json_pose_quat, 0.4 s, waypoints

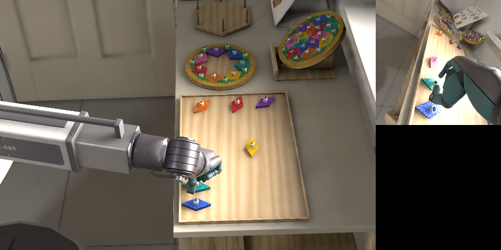R 627 102 27, 1 0 -100, 14 99 0, 8, tips 18 29 104, 18 66 105, 7 36 86, -8 31 79, -18 32 70. Camera 874 -870 1154, -19 70 -68, 97 22 -4
{"arm": {"position": [0.627, 0.102, 0.027], "rotation": [0.004, 0.068, 0.998, -0.001], "gripper": 0.008, "thumb": [0.018, 0.029, 0.104], "index": [0.018, 0.066, 0.105], "middle": [0.007, 0.036, 0.086], "ring": [-0.008, 0.031, 0.079], "little": [-0.018, 0.032, 0.070]}}

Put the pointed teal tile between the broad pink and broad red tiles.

{"arm": {"position": [0.627, 0.103, 0.014], "gripper": 0.000, "thumb": [0.018, 0.034, 0.104], "index": [0.018, 0.061, 0.104], "middle": [0.006, 0.036, 0.086], "ring": [-0.008, 0.031, 0.078], "little": [-0.017, 0.032, 0.070]}}
